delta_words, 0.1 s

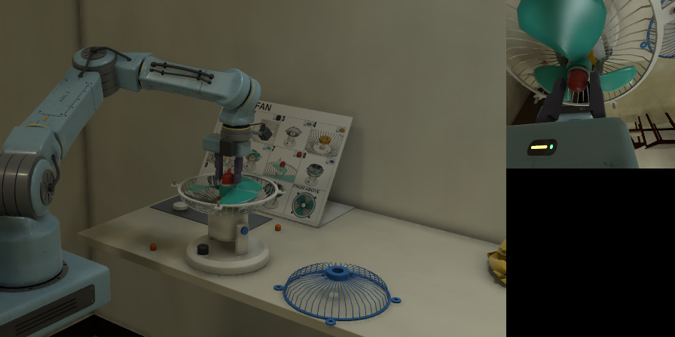R -29 534 1615, -1 100 0, 85 0 -53, 38. Camera 735, 1 30 95, 100 -2 0

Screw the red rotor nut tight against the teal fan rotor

R right 2 away 4 ccw 16
